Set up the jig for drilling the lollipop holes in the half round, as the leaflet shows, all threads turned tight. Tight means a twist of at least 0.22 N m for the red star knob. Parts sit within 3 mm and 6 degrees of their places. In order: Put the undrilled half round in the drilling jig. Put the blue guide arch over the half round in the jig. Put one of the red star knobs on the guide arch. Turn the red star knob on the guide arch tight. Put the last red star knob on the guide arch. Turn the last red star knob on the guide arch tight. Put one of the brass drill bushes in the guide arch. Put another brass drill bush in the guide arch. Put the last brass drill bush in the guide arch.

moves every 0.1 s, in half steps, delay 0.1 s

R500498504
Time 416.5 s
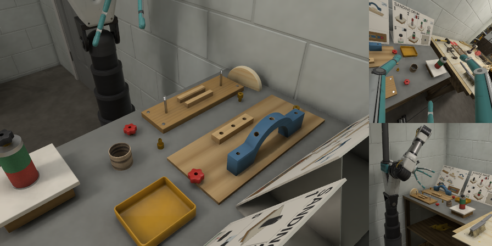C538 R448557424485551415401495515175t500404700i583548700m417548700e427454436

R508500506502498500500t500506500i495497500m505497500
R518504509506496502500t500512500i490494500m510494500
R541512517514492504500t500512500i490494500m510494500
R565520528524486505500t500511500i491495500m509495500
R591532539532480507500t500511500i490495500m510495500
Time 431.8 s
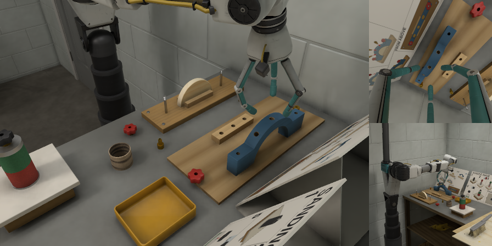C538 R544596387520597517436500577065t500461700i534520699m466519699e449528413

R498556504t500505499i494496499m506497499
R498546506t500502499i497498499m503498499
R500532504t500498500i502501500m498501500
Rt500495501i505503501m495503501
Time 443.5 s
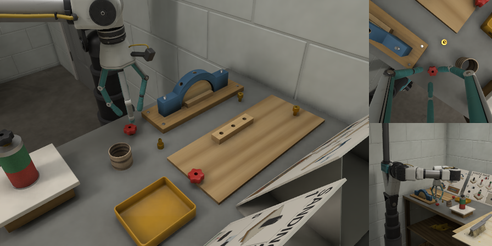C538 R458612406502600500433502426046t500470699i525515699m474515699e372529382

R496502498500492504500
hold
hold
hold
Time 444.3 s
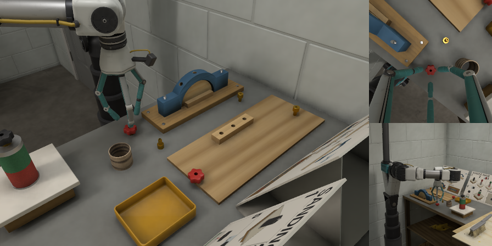C538 R457615405500600501438500422046t500470699i525515699m474515699e373530382

R500542502t500504499i495497499m506497499
R498540504t500502500i499499500m502499500
R500530502t500504500i497498500m504498500e494510500
R500520502i497498501m503498501
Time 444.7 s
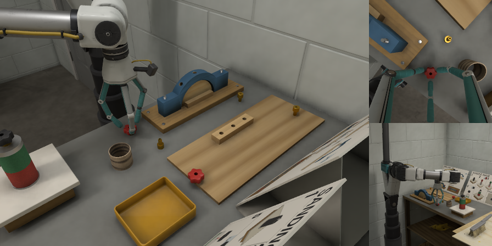C538 R457621405499600500438500422040t500473699i523513699m478513699e373533382

Rt500504500m504498500
Rt500504500i496498500m504498500
Rt500504500i499500500m501500500
Rt500506498i490494497m510494497
Rt500514495i480488492m520488492
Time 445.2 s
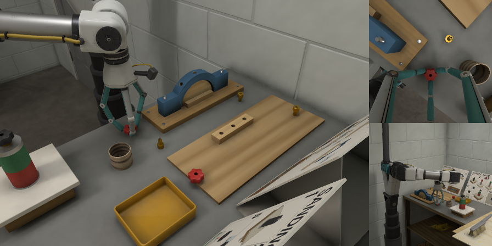C538 R457623405500600500438500422032t500478700i520512700m481512700e373533382

Rt500521492i471483487m529483487
Ri472484488m527484488
hold
Rt500519494i473483488
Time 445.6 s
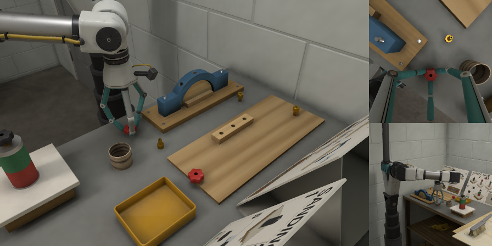C538 R457623405500600500438500422029t500480698i518512699m483510699e373533382

Ri473482488m527485489
R502494502t500512497i481486493m519490494
R502488502500498498500m519491494
R502474504498492496500
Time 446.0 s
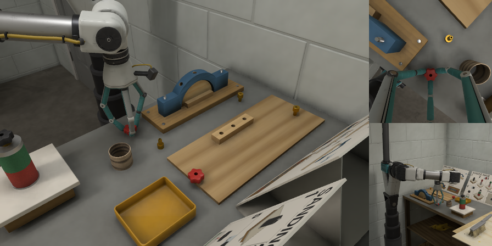C538 R457623405500600500438500422029t500479698i519511699m483510699e373533382

R502460508494480492500i480488492
R506448512486460486500
R511442518477436481500t500514496i478490492m518488493
R515442523467416475500
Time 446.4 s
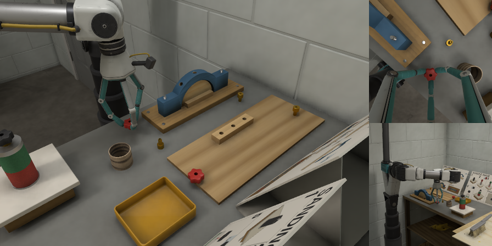C538 R458617405505600496448499415029t500479698i520510699m484511699e372531382

R519444527459404473500t500515495i477489491m519487492e462462503
R523448531453398478500t500516495i476488491m521486492e474460503
R529452533453396486500t500518494i473486489m524485490e486460500
R535458533456396498500t500520494i472485489m526484489e510460500
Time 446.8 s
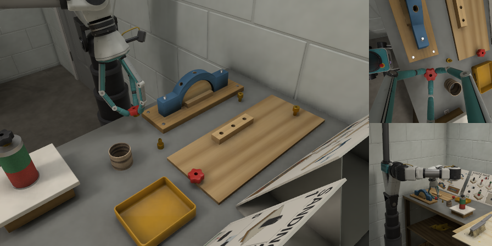C538 R462609408524595482496482402029t500479698i519510699m483511699e367525382

R541460533462398509500e530460499
R545464532471398521500m526483489e550456500
R549470534479396533500e568452500
R555476534489396542500
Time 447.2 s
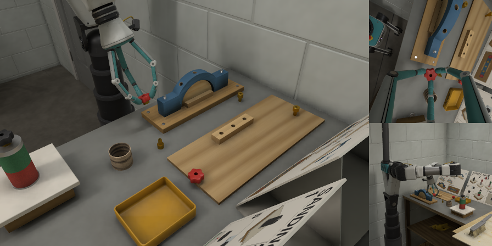C538 R469602413531593479549465420029t500479698i519510699m483511699e372518382

R559480532500394550500
R559488532508398552500
R555494530514404548500
R545500526513418538500
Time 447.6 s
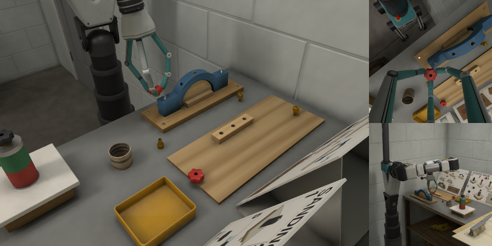C538 R477600418514599491591484462029t500479698i519510699m483511699e388512383

R533502521511438526500
R518502513506460514500t500519494m525483489
Ri471486489
R502500504
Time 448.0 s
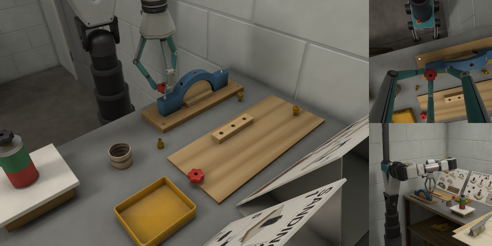C538 R481601422501600500600499494029t500479698i519510699m483510699e400514385

hold
hold
R502504504
R502510504
R502516506
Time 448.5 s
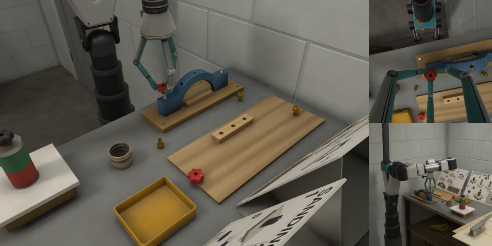C538 R481601422501600500600499496029t500479698i518511699m482510699e401515385

R502520504500498502500
R502518504
R502514504
R502508504498500500500
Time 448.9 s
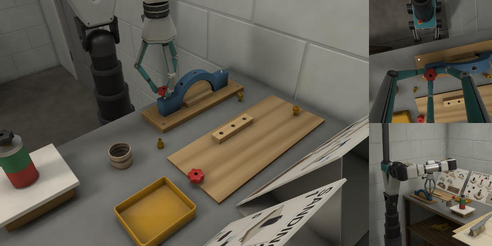C538 R481604422500600500600500496029t500479698i518511699m482510699e402517385

hold
Ri473485489m527484489
hold
hold
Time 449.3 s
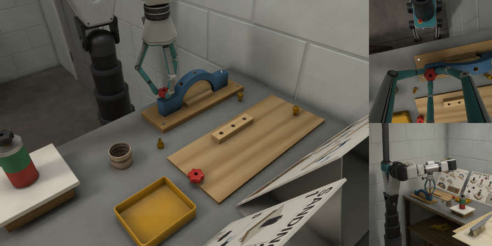C538 R481605422500600500600500496028t500479698i518510699m482510699e402517385

R500502502500548500500t500519494i474486489m526485489
R500502502500596500500
R500502502500636500500t500518495i474487490m524485490e498494500
R500502504500650500500
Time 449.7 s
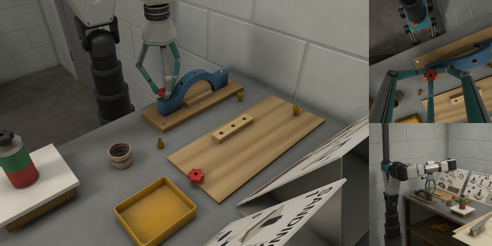C538 R481605422500600500595500469028t500479698i518510699m483511699e402517385

R502502504500656500500
R500502504500658500500
R500502504500658500500t500517494i475488490m523485490
R500502504500658500500e496488500
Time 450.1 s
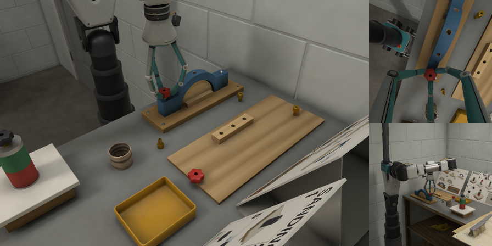C538 R481605422500600500540500409029t500479698i518510699m483510699e403515386

R502502504500658500500t500517495
R502500502500658500500
R502502502500658500500
R500500502500658500500t500516495
